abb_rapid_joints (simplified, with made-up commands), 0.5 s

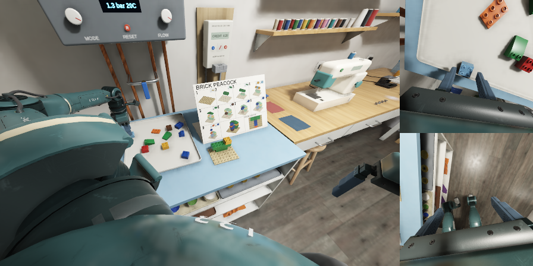R joints 99 41 -86 114 -79 96 -106, 394 -135 1008, 0 0 -100, 0 -100 0, 110. L joints 99 104 -115 72 -87 73 -51, 228 705 830, 1 0 -100, -32 -95 0, 46. Torso joints 363. Base. Head 43 42. Camera 90 57 1297, 54 51 -67, 68 -73 0
T_ROB_R: MoveAbsJ [99.3,40.8,-85.8,114.2,-79.3,96.4,-105.7], v10, fine, tool0;
T_ROB_R: g_MoveTo 110.0;
T_ROB_L: MoveAbsJ [99.3,104.4,-115.2,72.0,-86.9,73.4,-51.2], v10, fine, tool0;
T_ROB_L: g_MoveTo 46.3;
Set_torso [362.8];
Set_base [0.0,0.0,0.0];
Set_head [43.0,42.0];

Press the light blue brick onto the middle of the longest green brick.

T_ROB_L: MoveAbsJ [98.0,102.9,-119.2,70.4,-84.1,68.9,-58.2], v50, fine, tool0;
Set_head [42.9,42.0];
